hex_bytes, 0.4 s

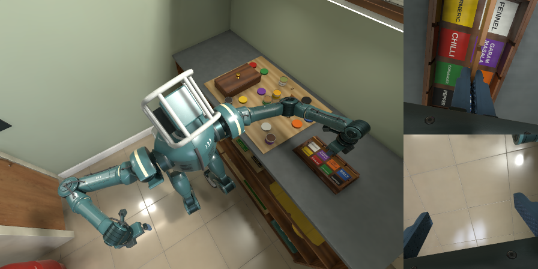R -382 914 27, -1 100 0, 86 1 51, 110. L 541 854 373, 1 100 -1, 86 0 51, 4. Base. Camera 947, -8 86 51, 100 10 0

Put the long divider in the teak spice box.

8008008008008008000007FD7F283A800800800FFF7EF800800
